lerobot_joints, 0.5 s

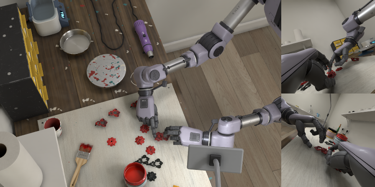R joints 48 -13 54 39 -76 -48, 662 20 771, -4 34 -94, 51 81 27, 0, tips 33 79 95, 27 111 121, 5 40 64, -11 38 59, -27 36 55. L joints 11 -4 102 52 -43 -36, 619 101 803, 55 -54 -64, -65 21 -73, 34, tips 15 -22 125, 23 -71 126, 5 -71 125, -11 -40 66, -27 -37 60. Torso joints 390. Base. Camera 952 748 2402, -16 -47 -87, -91 40 -5
{"right_j1.pos": 48.0, "right_j2.pos": -13.1, "right_j3.pos": 53.8, "right_j4.pos": 38.7, "right_j5.pos": -76.1, "right_j6.pos": -48.1, "right_grip.pos": 0, "right_thumb_x.pos": 32.9, "right_thumb_y.pos": 78.6, "right_thumb_z.pos": 94.7, "right_index_x.pos": 26.5, "right_index_y.pos": 110.6, "right_index_z.pos": 121.1, "right_middle_x.pos": 5.0, "right_middle_y.pos": 40.5, "right_middle_z.pos": 63.8, "right_ring_x.pos": -11.2, "right_ring_y.pos": 37.7, "right_ring_z.pos": 59.1, "right_little_x.pos": -26.9, "right_little_y.pos": 36.5, "right_little_z.pos": 54.6, "left_j1.pos": 11.2, "left_j2.pos": -3.7, "left_j3.pos": 102.0, "left_j4.pos": 51.6, "left_j5.pos": -43.3, "left_j6.pos": -36.0, "left_grip.pos": 36, "left_thumb_x.pos": 15.4, "left_thumb_y.pos": -22.0, "left_thumb_z.pos": 124.5, "left_index_x.pos": 22.6, "left_index_y.pos": -71.1, "left_index_z.pos": 125.6, "left_middle_x.pos": 5.0, "left_middle_y.pos": -71.4, "left_middle_z.pos": 125.3, "left_ring_x.pos": -11.3, "left_ring_y.pos": -40.4, "left_ring_z.pos": 66.4, "left_little_x.pos": -27.0, "left_little_y.pos": -37.3, "left_little_z.pos": 59.9, "t1.pos": 389.8, "forward.pos": 0.0, "left.pos": 0.0, "turn_left.pos": 0.0}

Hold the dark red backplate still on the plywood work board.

{"right_j1.pos": 47.9, "right_j2.pos": -13.0, "right_j3.pos": 53.7, "right_j4.pos": 38.8, "right_j5.pos": -75.9, "right_j6.pos": -48.3, "right_grip.pos": 0, "right_thumb_x.pos": 33.7, "right_thumb_y.pos": 78.3, "right_thumb_z.pos": 95.2, "right_index_x.pos": 26.5, "right_index_y.pos": 110.1, "right_index_z.pos": 120.9, "right_middle_x.pos": 5.0, "right_middle_y.pos": 40.5, "right_middle_z.pos": 63.7, "right_ring_x.pos": -10.8, "right_ring_y.pos": 37.2, "right_ring_z.pos": 59.8, "right_little_x.pos": -26.7, "right_little_y.pos": 36.5, "right_little_z.pos": 54.5, "left_j1.pos": 11.4, "left_j2.pos": -3.9, "left_j3.pos": 101.8, "left_j4.pos": 51.4, "left_j5.pos": -43.2, "left_j6.pos": -36.1, "left_grip.pos": 35, "left_thumb_x.pos": 15.3, "left_thumb_y.pos": -22.2, "left_thumb_z.pos": 124.5, "left_index_x.pos": 22.7, "left_index_y.pos": -71.0, "left_index_z.pos": 125.7, "left_middle_x.pos": 5.0, "left_middle_y.pos": -71.4, "left_middle_z.pos": 125.3, "left_ring_x.pos": -11.3, "left_ring_y.pos": -40.4, "left_ring_z.pos": 66.5, "left_little_x.pos": -27.0, "left_little_y.pos": -37.3, "left_little_z.pos": 60.0, "t1.pos": 389.8, "forward.pos": 0.1, "left.pos": 0.2, "turn_left.pos": 0.0}
